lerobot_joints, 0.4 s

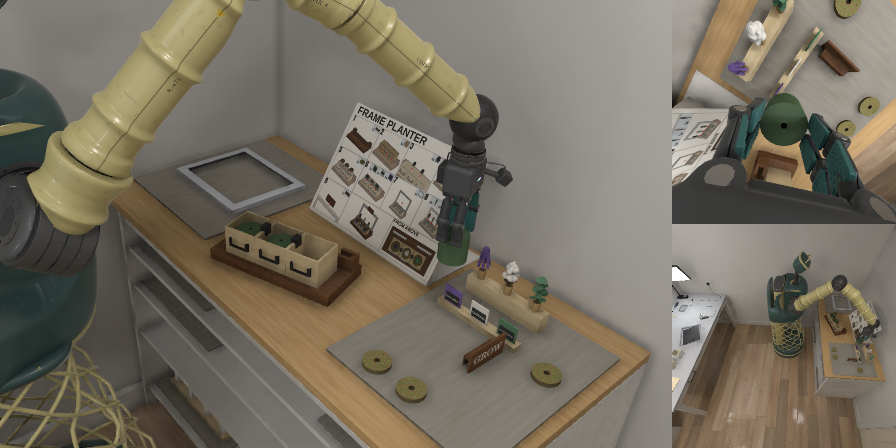R joints 146 12 -16 94 0 -50 49, 752 -473 216, 0 0 -100, -93 -37 0, 57. Torso joints 628. Base. Camera -157 -1192 915, 55 65 -53, 78 -62 4
{"j1.pos": 146.0, "j2.pos": 11.9, "j3.pos": -16.5, "j4.pos": 94.0, "j5.pos": -0.3, "j6.pos": -50.1, "j7.pos": 48.5, "grip.pos": 50, "t1.pos": 628.4, "forward.pos": 0.0, "left.pos": 0.0, "turn_left.pos": 0.0}

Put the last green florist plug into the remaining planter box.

{"j1.pos": 151.5, "j2.pos": 6.4, "j3.pos": -13.8, "j4.pos": 105.9, "j5.pos": 1.4, "j6.pos": -45.3, "j7.pos": 52.9, "grip.pos": 42, "t1.pos": 628.3, "forward.pos": 0.0, "left.pos": 0.0, "turn_left.pos": 0.0}
